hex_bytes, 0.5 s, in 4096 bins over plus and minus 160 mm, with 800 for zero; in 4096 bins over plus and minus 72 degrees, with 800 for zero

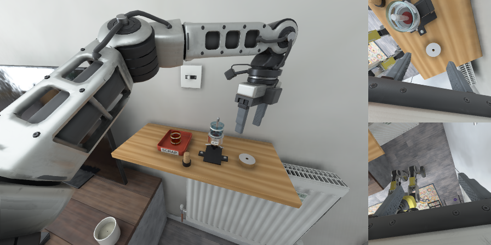R 486 -29 -10, 0 100 0, 88 0 -47, 110. L 189 175 314, 0 100 0, 86 0 51, 72. Base. Head 28 28. Camera 1270, 0 47 88, 100 0 0

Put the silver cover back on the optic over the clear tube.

80080080080080080000073A8BBC5C8047FE86257D800800800800800
